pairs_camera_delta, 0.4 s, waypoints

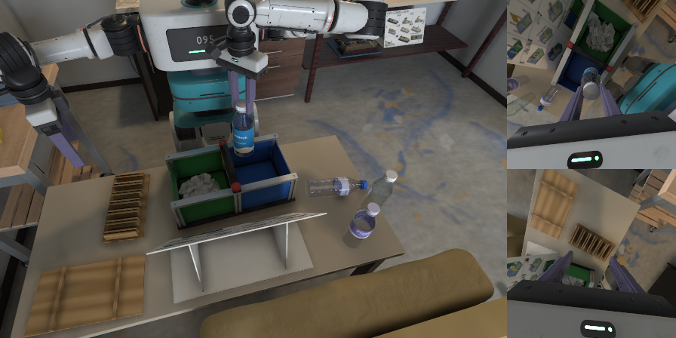R -457 -51 715, -1 62 79, -48 -69 54, 90. L -31 -180 793, -1 62 78, -82 -45 35, 39. Base. Camera 1616, 1 -62 -79

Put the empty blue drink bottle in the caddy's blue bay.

R: position x=+0 y=+0 z=+0 | L: position x=-2 y=+46 z=+57 rotation rx=+0.0 ry=-0.1 rz=+0.0 grip=-6 | base forward=+0 left=+0 turn_left=+0.0
